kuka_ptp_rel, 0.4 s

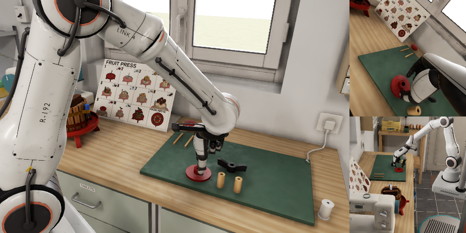R joints 14 14 119 46 47 -115, 581 7 64, 2 3 -100, 71 71 4, 31, tips 21 30 176, 21 103 178, 9 61 105, -14 57 94, -30 55 85. Torso joints 529. Base. Camera -15 -449 582, 65 63 -42, 71 -71 3

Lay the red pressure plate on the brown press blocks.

PTP_REL {A1 0.05, A2 1.78, A3 0.38, A4 2.59, A5 -1.25, A6 -2.60}
GRIP(24.0)
SET_thumb({thumb_x -0.1, thumb_y 5.1, thumb_z 0.0})
SET_index({index_x 0.3, index_y -4.8, index_z 0.0})
